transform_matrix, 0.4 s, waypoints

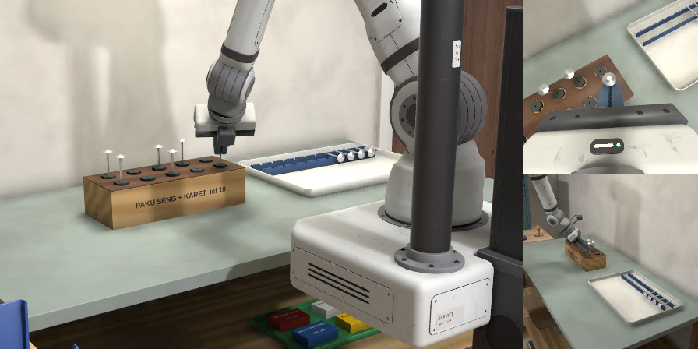R 584 41 114, 64 -31 -71, -44 -90 -1, 2. Base. Camera -813 948 506, 78 -56 -26, -58 -81 0
matrix: 0.631 -0.445 0.636 0.584 -0.318 -0.896 -0.311 0.041 0.708 -0.006 -0.706 0.114; gripper: 0.002
base: 0.000 0.000 0.000

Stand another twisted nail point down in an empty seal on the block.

matrix: 0.631 -0.445 0.636 0.584 -0.318 -0.896 -0.311 0.047 0.708 -0.006 -0.706 0.114; gripper: 0.000
